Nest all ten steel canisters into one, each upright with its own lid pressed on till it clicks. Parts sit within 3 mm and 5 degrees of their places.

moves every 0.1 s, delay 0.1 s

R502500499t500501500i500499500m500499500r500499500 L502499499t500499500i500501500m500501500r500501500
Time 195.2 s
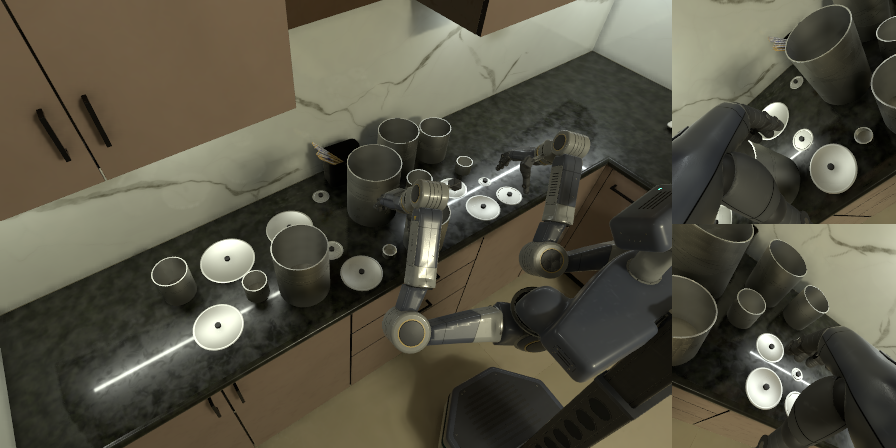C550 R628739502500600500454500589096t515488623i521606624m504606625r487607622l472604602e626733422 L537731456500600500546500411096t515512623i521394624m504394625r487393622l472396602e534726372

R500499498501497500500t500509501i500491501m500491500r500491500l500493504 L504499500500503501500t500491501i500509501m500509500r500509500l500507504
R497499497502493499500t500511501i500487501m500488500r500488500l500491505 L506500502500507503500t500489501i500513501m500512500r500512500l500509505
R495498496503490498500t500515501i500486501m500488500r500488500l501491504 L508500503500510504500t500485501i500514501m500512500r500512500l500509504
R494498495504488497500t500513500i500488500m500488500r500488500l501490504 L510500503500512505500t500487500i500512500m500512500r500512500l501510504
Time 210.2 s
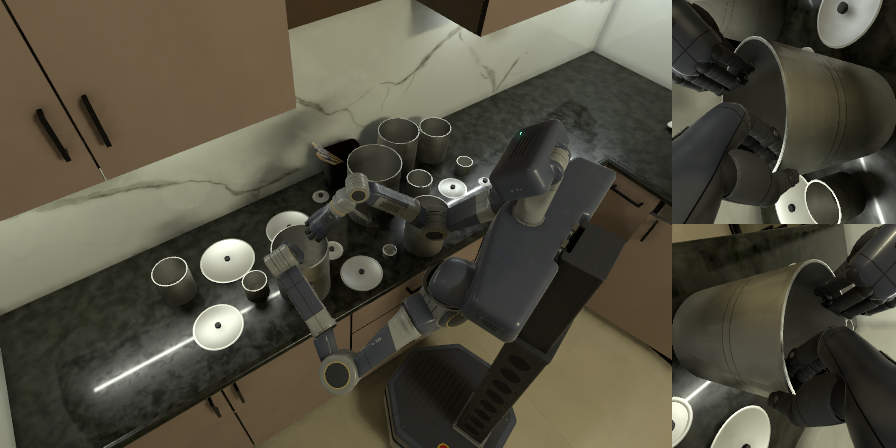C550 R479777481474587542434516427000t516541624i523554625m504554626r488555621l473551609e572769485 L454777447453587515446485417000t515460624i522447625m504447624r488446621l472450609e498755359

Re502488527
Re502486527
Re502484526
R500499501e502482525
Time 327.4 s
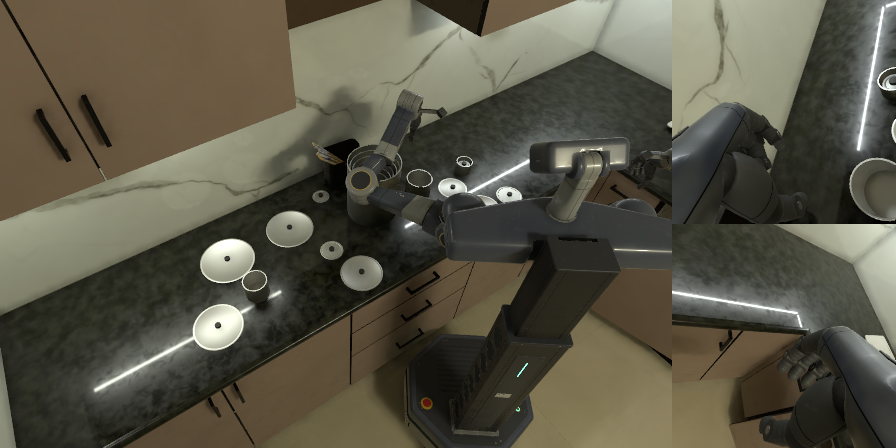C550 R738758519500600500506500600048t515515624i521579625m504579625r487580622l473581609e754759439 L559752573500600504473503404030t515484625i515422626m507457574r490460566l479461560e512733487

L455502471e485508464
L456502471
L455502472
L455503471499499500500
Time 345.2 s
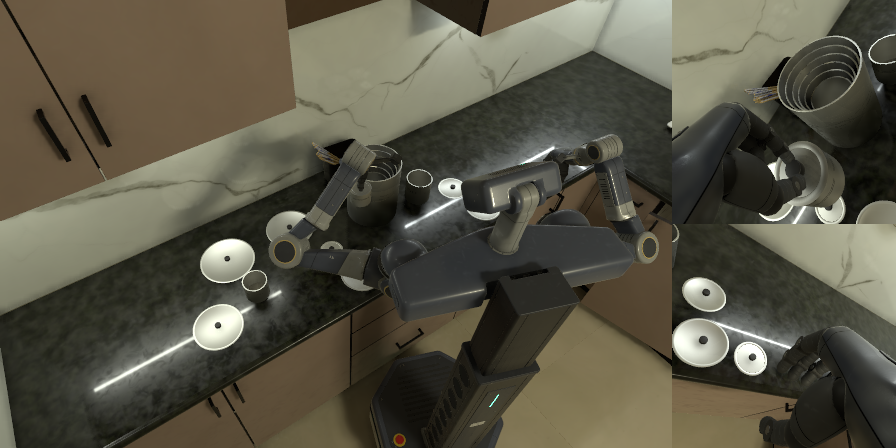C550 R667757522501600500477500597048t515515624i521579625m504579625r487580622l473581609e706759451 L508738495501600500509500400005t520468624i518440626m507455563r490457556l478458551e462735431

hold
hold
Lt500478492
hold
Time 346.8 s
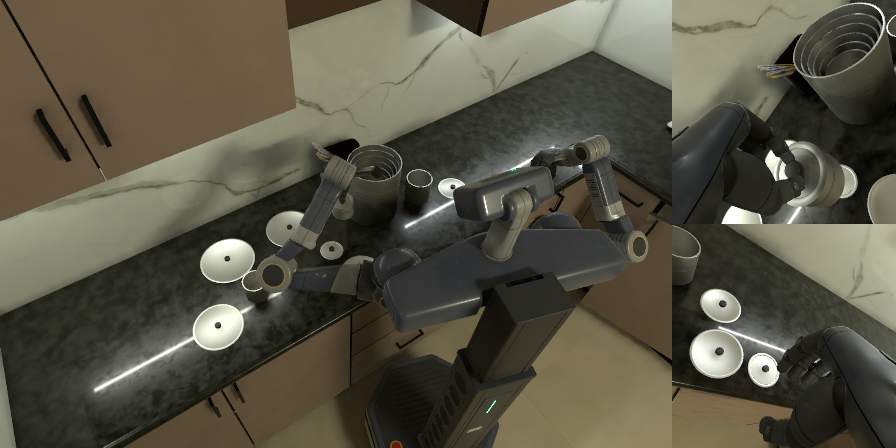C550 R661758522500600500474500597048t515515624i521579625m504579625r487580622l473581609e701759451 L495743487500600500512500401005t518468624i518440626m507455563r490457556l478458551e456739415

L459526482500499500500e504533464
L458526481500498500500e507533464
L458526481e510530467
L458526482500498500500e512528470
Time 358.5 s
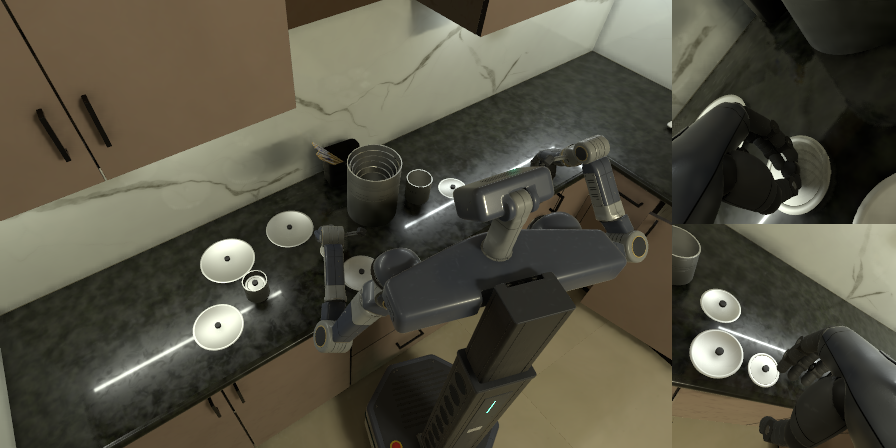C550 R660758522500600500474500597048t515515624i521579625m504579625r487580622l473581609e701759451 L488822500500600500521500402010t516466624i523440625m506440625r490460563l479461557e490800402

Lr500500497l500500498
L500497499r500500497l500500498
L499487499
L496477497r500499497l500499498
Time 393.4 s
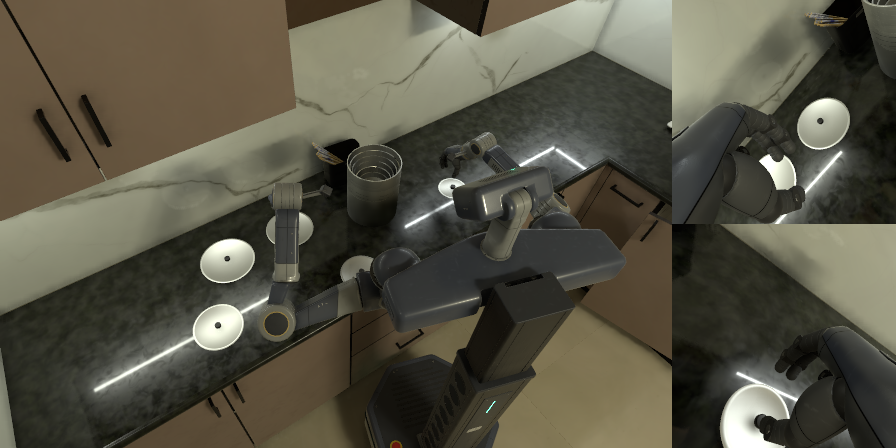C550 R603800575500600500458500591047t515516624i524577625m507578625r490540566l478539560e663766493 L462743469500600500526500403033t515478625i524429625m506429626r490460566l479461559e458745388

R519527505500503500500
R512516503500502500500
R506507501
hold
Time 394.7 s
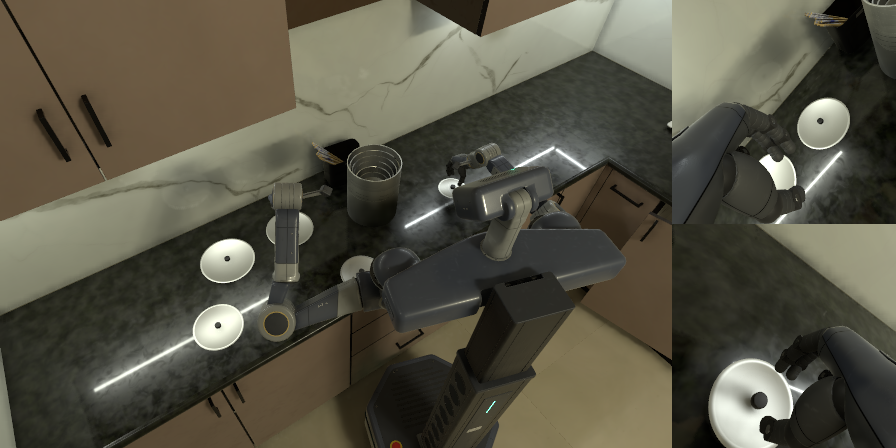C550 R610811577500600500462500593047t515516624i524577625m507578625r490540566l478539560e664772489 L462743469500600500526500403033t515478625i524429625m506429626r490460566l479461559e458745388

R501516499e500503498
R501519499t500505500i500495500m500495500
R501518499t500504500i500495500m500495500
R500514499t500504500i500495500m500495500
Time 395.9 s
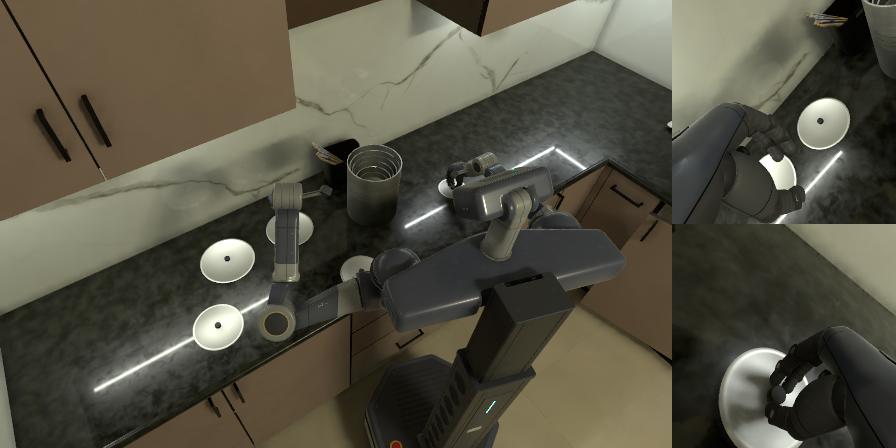C550 R611822578500600500462500593014t515530625i524560626m507560626r490540566l478539560e663776488 L462743469500600500526500403033t515478625i524429625m506429626r490460566l479461559e458745388

Rt500504499i499498500m500497499
Rt500511496i499496498m499495497r500500498l501501498
Rt501518494i498493497m499492495r500500497
Rt502520493i499492496m499491495l501501497
Ri498491497m499490496r500500497
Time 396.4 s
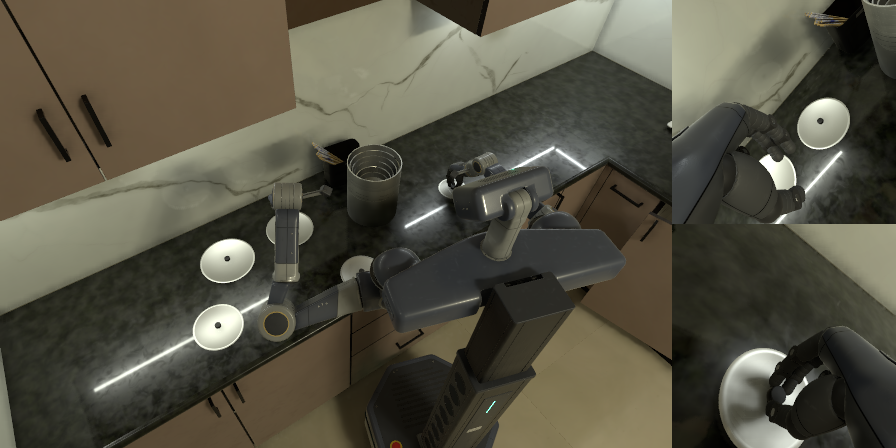C550 R611822577500600500462500593011t515532624i524559625m506558626r490540564l479539558e663776488 L462743469500600500526500403033t515478625i524429625m506429626r490460566l479461559e458745388

Rr500500497l500500498
Ri498491497l500500498
R500497499r500500497l500500498
R500487499
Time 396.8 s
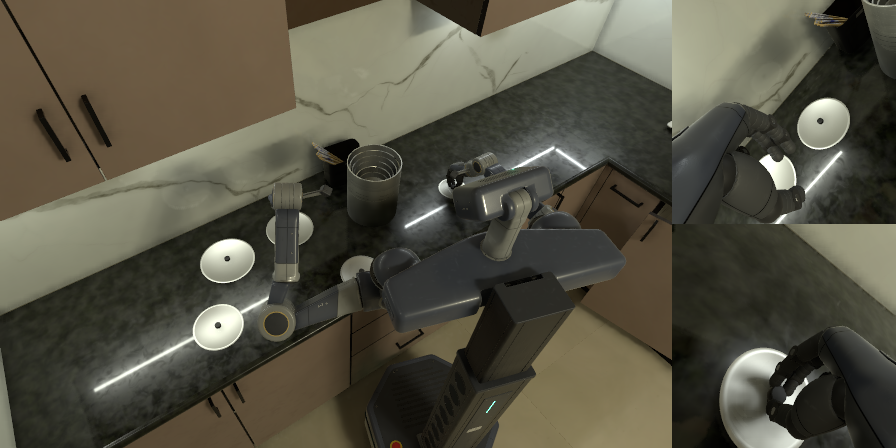C550 R611822577500600500462500593010t515533624i523558625m505558626r490540561l479540556e663776487 L462743469500600500526500403033t515478625i524429625m506429626r490460566l479461559e458745388

R499475498t501516495i499492497m500492496r500501497l500501498
R492463496500499500500t500513496i499493498m501494497r500501497l500501498
R483455494500497500500t500514496m501493497l500501498e499480513
R476453492500496500500t501516495i499492497m500492496r500501498l500501498e496477516
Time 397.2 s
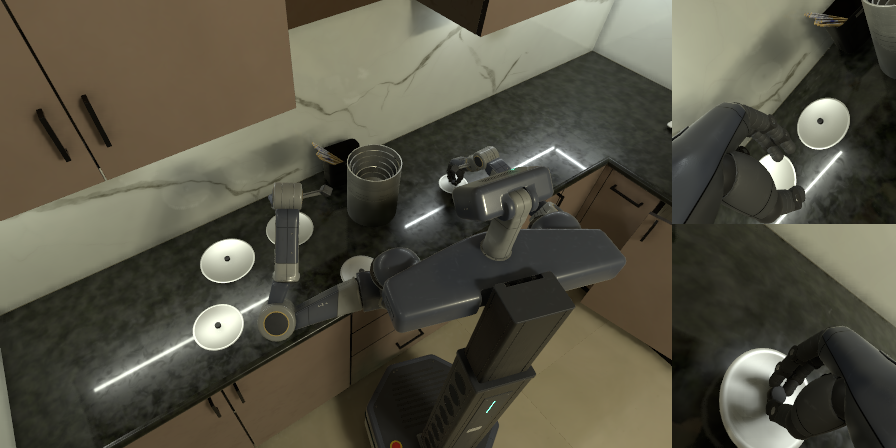C550 R609812577500600500462500592011t515532624i524558625m506558626r490541558l478541553e664773489 L462743469500600500526500403033t515478625i524429625m506429626r490460566l479461559e458745388

R473454492500496500500t501518494i498491497m499491496e492478516
R472454491500495500500t501519493m499490495r500501499e489477516
R472454491500495500500r499502499e487476516
R472455491500496500500e484475516
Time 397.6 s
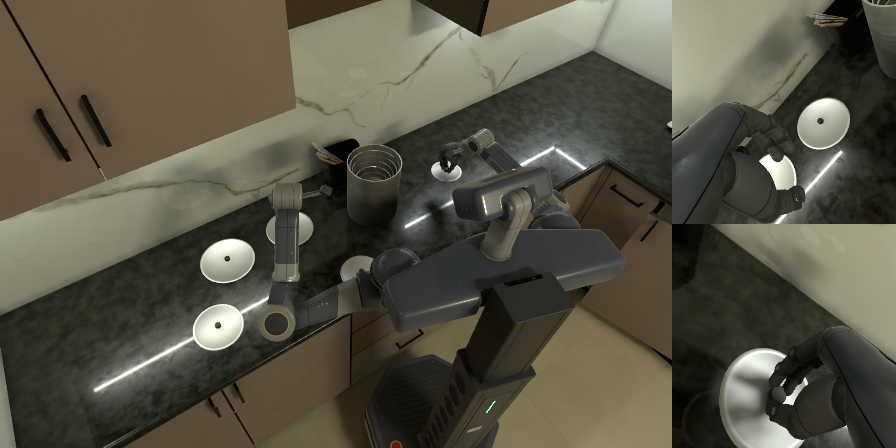C550 R597791573500600500456500590011t515533624i524558625m506558626r490542556l478542551e662763496 L462743469500600500526500403033t515478625i524429625m506429626r490460566l479461559e458745388

R472455490500496500500e482474515
R471456490500495500500e480473514
R469457490500495500500e477473513
R467459489500495500500e473474512
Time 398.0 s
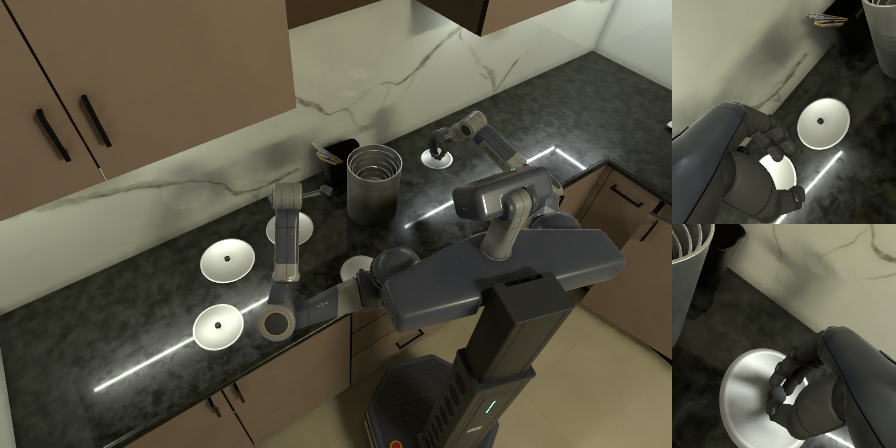C550 R584772569500600501449500586010t515533624i523559626m506558626r490543556l478542551e654751502 L462743469500600500526500403033t515478625i524429625m506429626r490460566l479461559e458745388

R465462489500494500500e471474510
R461466488500495500500e468474508
R458470486500495501500e466477506
R455478485500495501500e464482504
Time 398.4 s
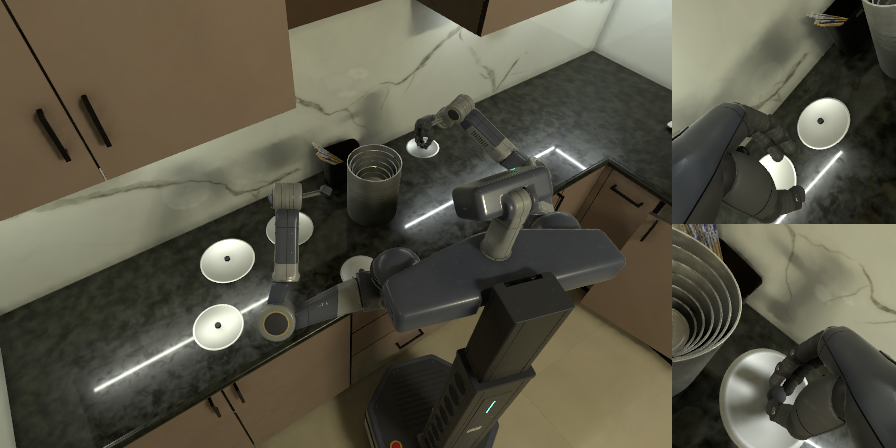C550 R568755565501600500443500582010t515533624i523559626m506558626r490543556l478542551e642740507 L462743469500600500526500403033t515478625i524429625m506429626r490460566l479461559e458745388

R453486485500496500500e462485501 Le500498501
R451495484500496500500e462490498
R450502484501496501500e461493497
R452508485501496500500
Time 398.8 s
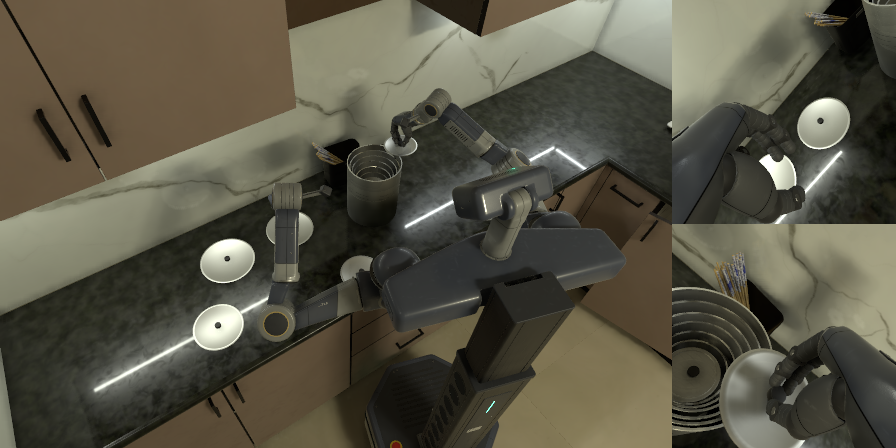C550 R546749558500600500437500578010t515533624i523559626m506558626r490543556l478542551e625733507 L462743469500600500526500403033t515478625i524429625m506429626r490460566l479461559e458745388

R457514486500496500500
R472530490500497501500
R489545495t500518494i498490496
R499549498
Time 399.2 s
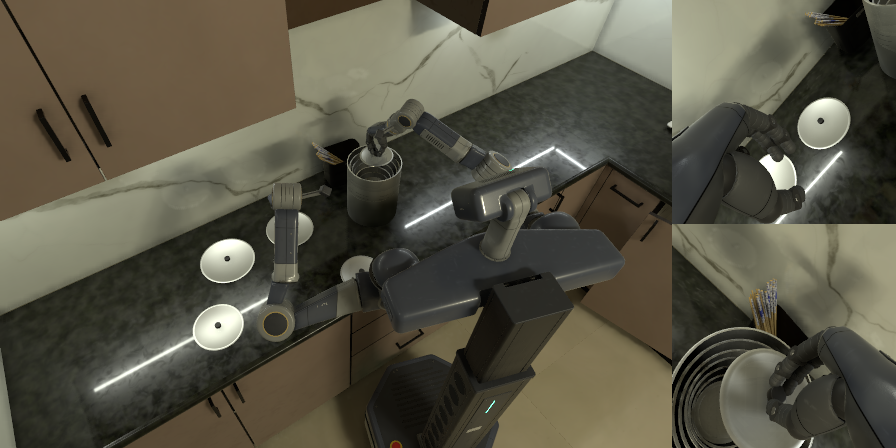C550 R527757553501600500433500574010t515533624i523559626m506558626r490543556l478542551e612735505 L462743469500600500526500403033t515478625i524429625m506429626r490460566l479461559e458745388

R502545499e508524500
R502533499
R501520499
R501509498
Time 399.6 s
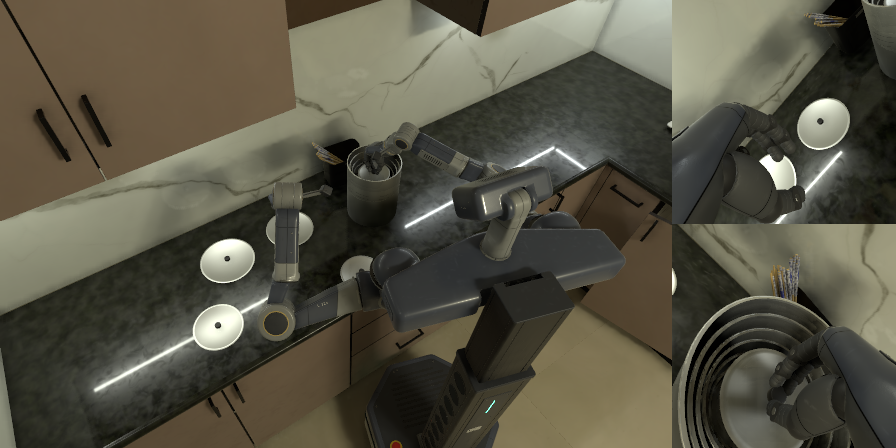C550 R527776553500600500433500574010t515532624i523558625m506558626r490543556l478542551e615746505 L462743470500600500526500403033t515478625i524429625m506429626r490460566l479461559e458745388

hold
hold
hold
hold
hold
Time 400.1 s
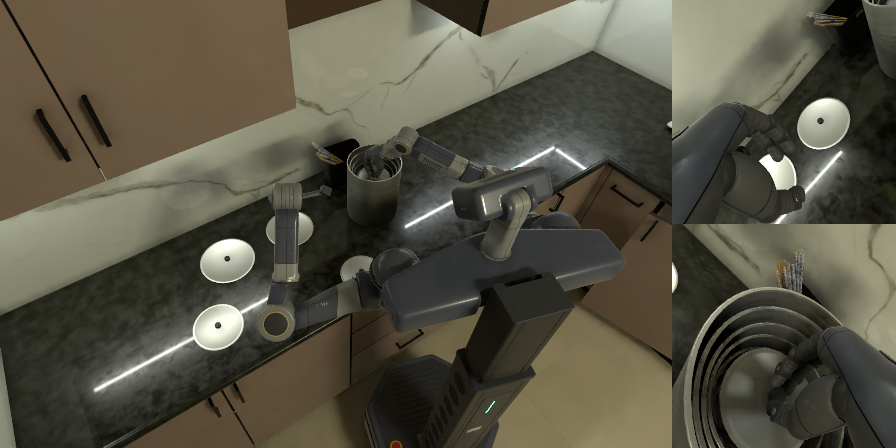C550 R527779552500600500433500574010t515532624i523558625m506558626r490543556l478542551e616747505 L462743469500600500526500403033t515478625i524429625m506429626r490460566l479461559e458745388

R502499499
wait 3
R501507500
R501515501
R501517500
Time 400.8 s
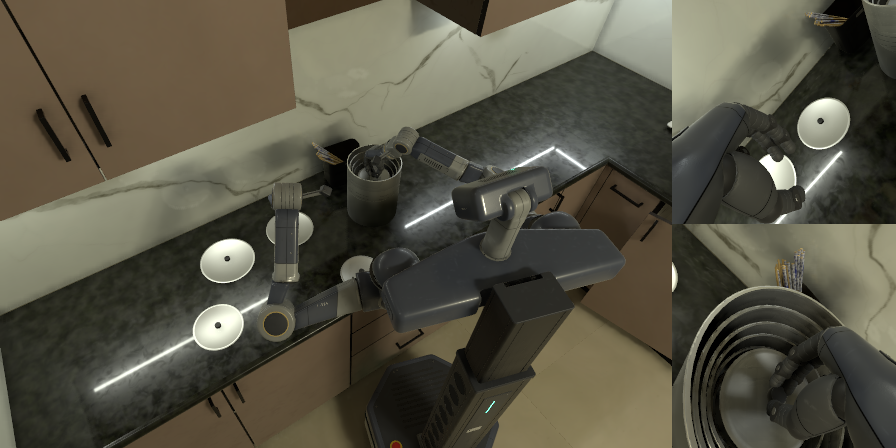C550 R527780552500600500433500574010t515532624i523558625m506558626r490543556l478542551e616748504 L462743469500600500526500403033t515478625i524429625m506429626r490460566l479461559e458745388

R501514499
R502512499
R502510499
R502509498
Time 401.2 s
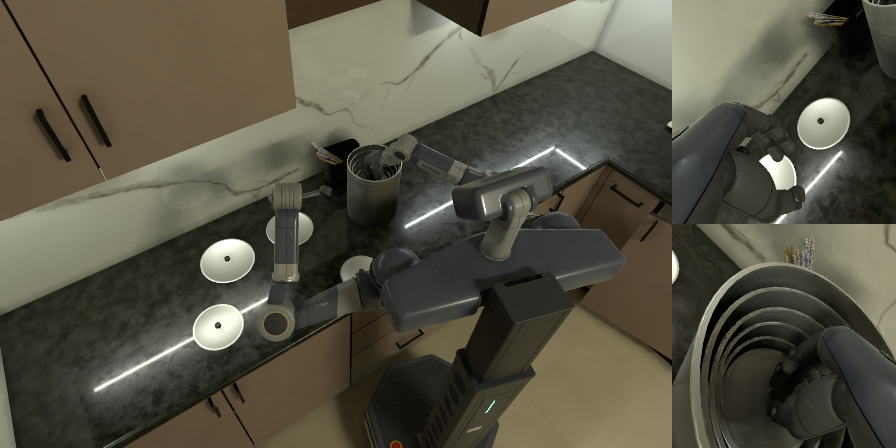C550 R527787553500600500433500574010t515532624i523558625m506558625r490543556l478542551e616752504 L462743469500600500526500403033t515478625i524429625m506429626r490460566l479461559e458745388

R502512499
R502512499
R502510499t502519494i499492497
R502505499
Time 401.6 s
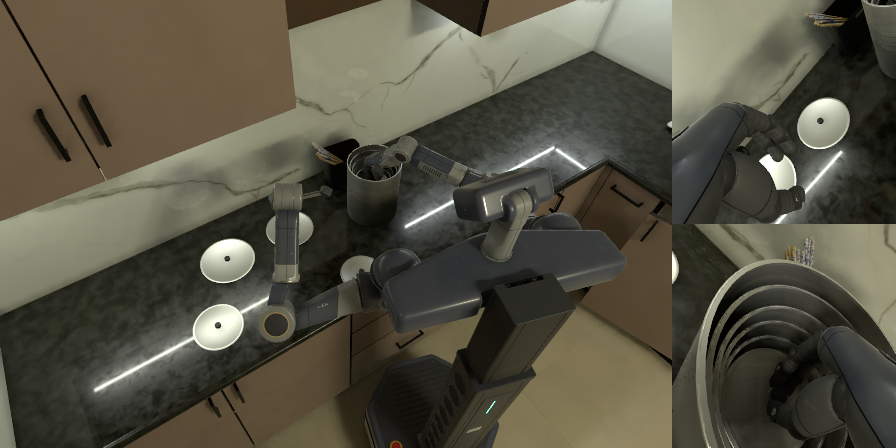C550 R527787553499600501433498574010t514532624i523558625m506558625r490543556l478542551e616753504 L462743469500600500526500403033t515478625i524429625m506429626r490460566l479461559e458745388

R502500499
R502499499
hold
hold
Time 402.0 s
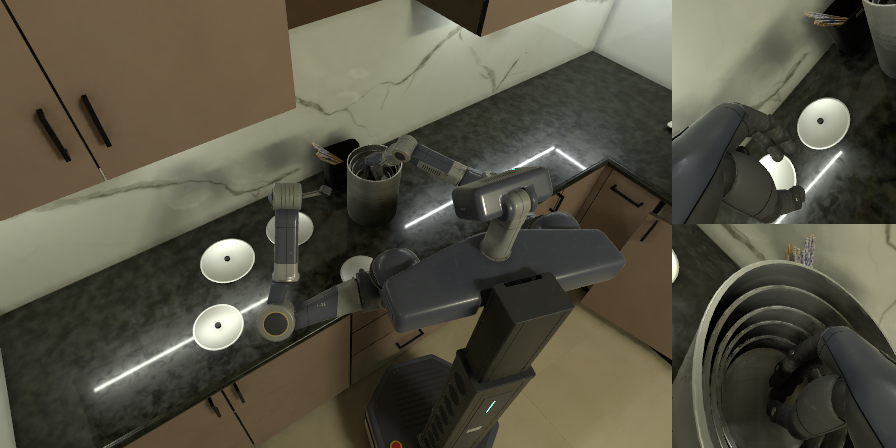C550 R527787553500600500433500574010t515532624i524558625m506558625r490543556l478542551e616752504 L462743470500600500526500403033t515478625i524429625m506429626r490460566l479461559e458745388

hold
R501499499t501514496i499493498m500493497
Rt500505499i500498499m500497499
R501498499t500499500i500501500m500501500
R501496499t500498500i500502500m500502500
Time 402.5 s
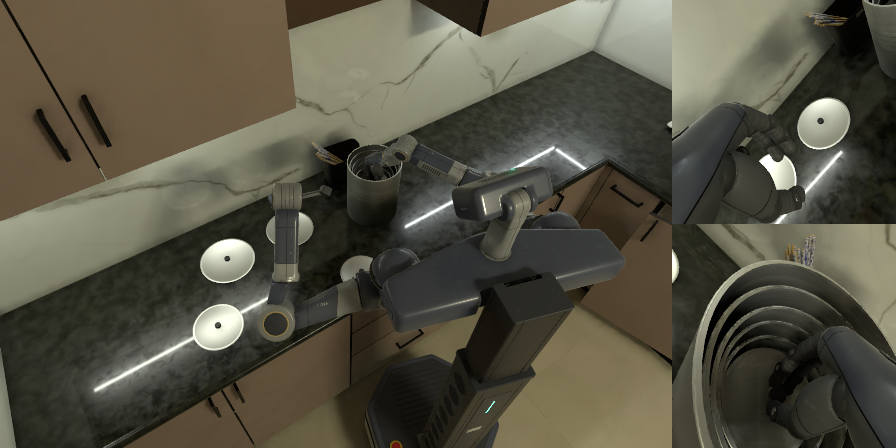C550 R527787553500600500433500574011t515532624i524558625m506558625r490543556l478542551e616752504 L462743469500600500526500403033t515478625i524429625m506429626r490460566l479461559e458745388

R501487499t500497500i500503500m500503500
R501475499t500496500i500504500m500504500e496484503
R501462499t500489500i500512500m500513500r500498504l501498502e496476503
R502452499t500487500i500516500m500516500l500499503
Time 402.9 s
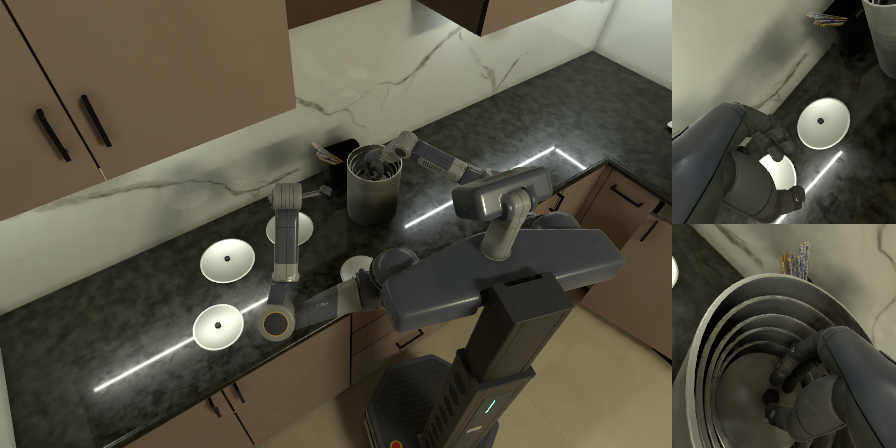C550 R527781553500600500433500574018t515529625i524561625m506562626r490543556l478542551e616749504 L462743469500600500526500403033t515478625i524429625m506429626r490460566l479461559e458745388

R502446499r500498507l501498506
R505448499r500500504l500500504
R522464498500502500500r500500503
R541482498500505500500r500500502l500500502
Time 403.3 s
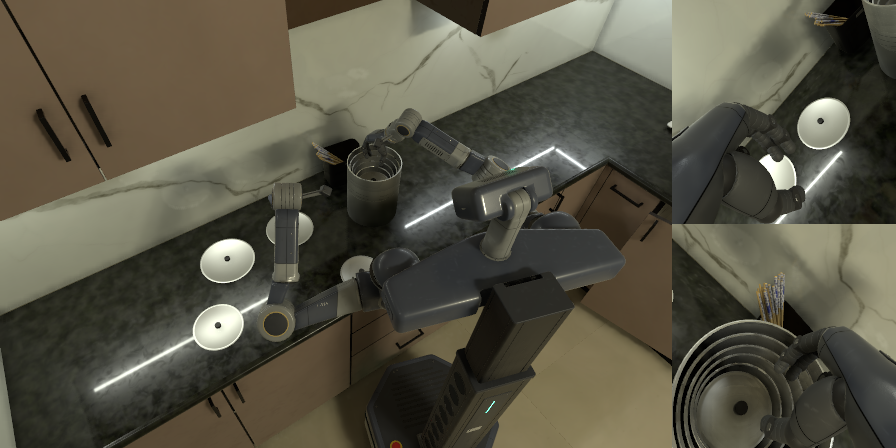C550 R527759553500600500433500574045t515517625i524577625m506577626r490541562l478540556e613737505 L462743469500600500526500403033t515478625i524429625m506429626r490460566l479461559e458745388

R552495499500506500500r500500502e544506506
R556502499500506500500r500500502e546507504
R556505498499506499500r500500502l501500501
R554507497499506500500
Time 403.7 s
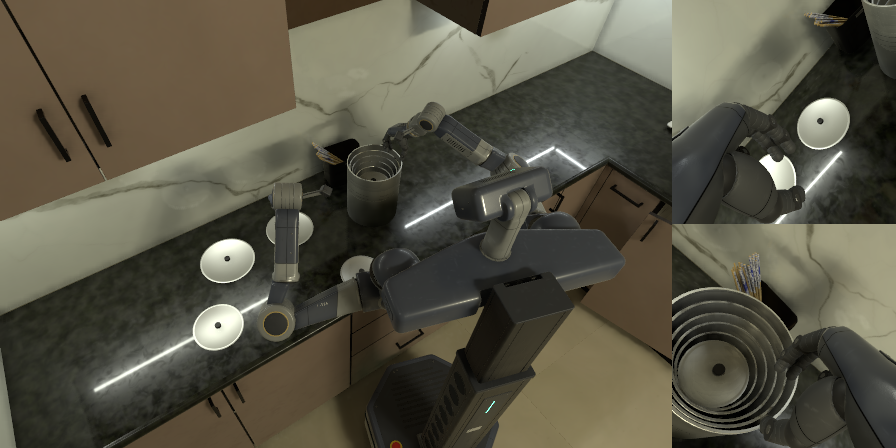C550 R548755552500600501439499579047t515516625i524577625m506578626r490541564l478540558e631739507 L462743469500600500526500403033t515478625i524429625m506429626r490460566l479461559e458745388

R554510498500506500500r500499501
R555512498500506500500l500499501e543517490
R554514498499506500500e542515487
R552517498499506499500
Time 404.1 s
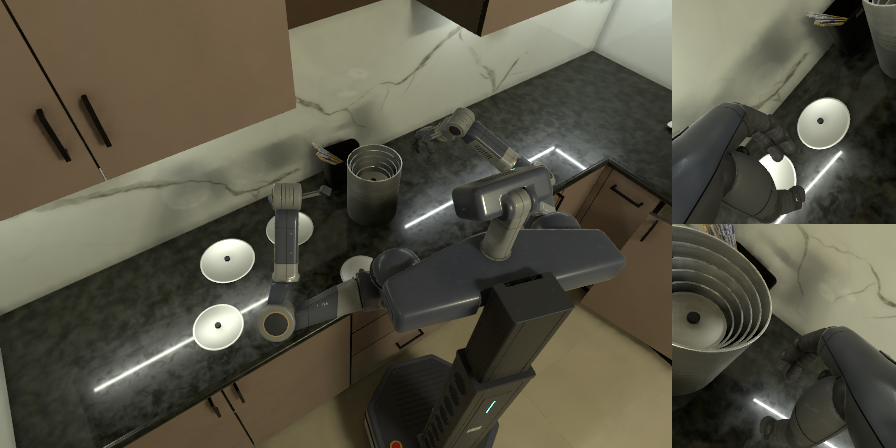C550 R571759552500600501447499585047t515516625i524577625m506578626r490540566l479539559e650746504 L462743469500600500526500403033t515478625i524429625m506429626r490460566l479461559e458745388

R551519498499506499500
R550521498500506500500
R549523498500506500500e532522476
R548526498500506500500e529520474
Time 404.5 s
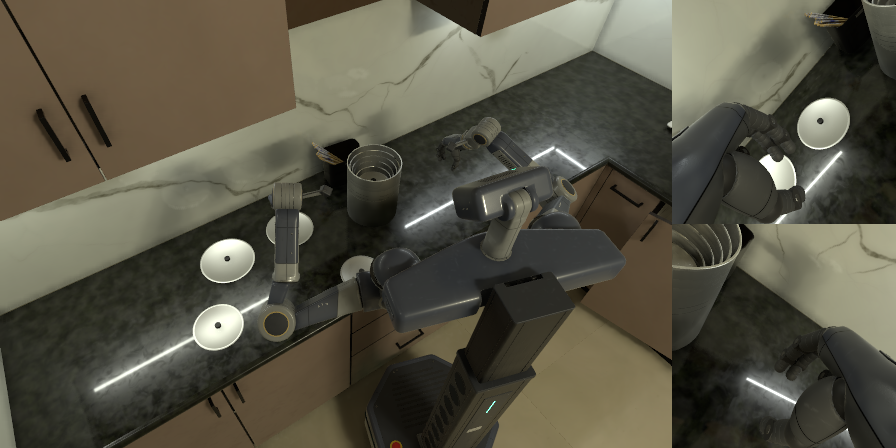C550 R594768551500600501455499589047t515516625i524577625m506578626r490540566l478539560e667755496 L462743469500600500526500403033t515478625i524429625m506429626r490460566l479461559e458745388

R547527498500506500500e526521472
R546528498499506499500
R545529498499508499500
R544531498500509500500
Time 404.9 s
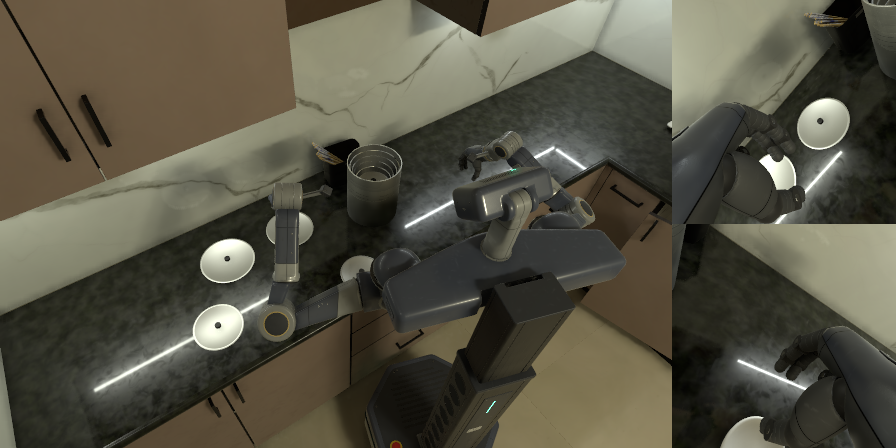C550 R615780551500600500463500593047t515516625i524577625m506578626r490540566l478539560e679765483 L462743469500600500526500403033t515478625i524429625m506429626r490460566l479461559e458745388

R539536498500508500500
R533540498500506500500e507522470
R523542499500504500500e502521474
R515542499500504499500e497521479
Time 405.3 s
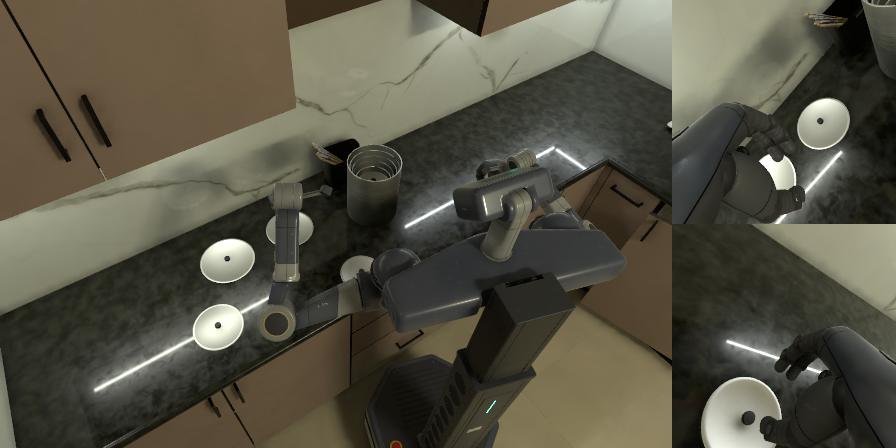C550 R632796550500600500475500597047t515516625i524577625m506578626r490540566l478539560e684776469 L462743469500600500526500403033t515478625i524429625m506429626r490460566l479461559e458745388

R507533499e495516486
R502520499501501500500e496510492
R500509499
R501502499500501500500
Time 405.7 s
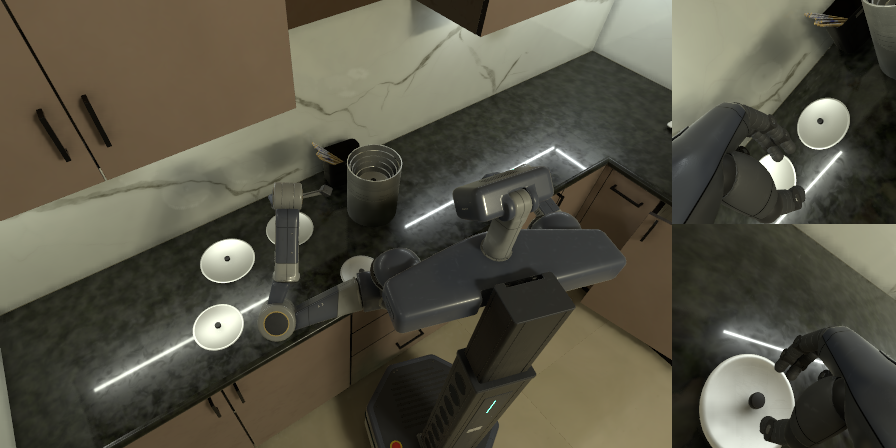C550 R636810550500600500478500598047t515516625i524577625m506578626r490540566l478539560e682783462 L462743469500600500526500403033t515478625i524429625m506429626r490460566l479461559e458745388

hold
hold
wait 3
R499500499
hold
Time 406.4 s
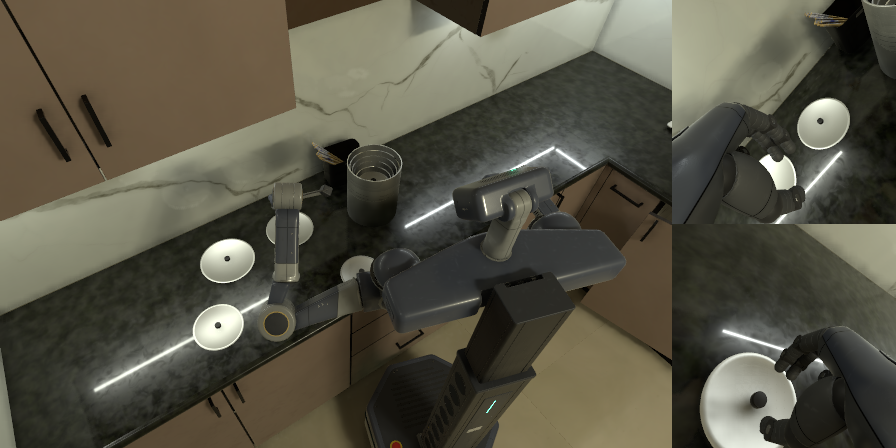C550 R636811550500600500479500598047t515516625i524577625m506578626r490540566l478539560e682783462 L462743469500600500526500403033t515478625i524429625m506429626r490460566l479461559e458745388

hold
hold
R501508499t500505500i499495500m500494500
R501516499
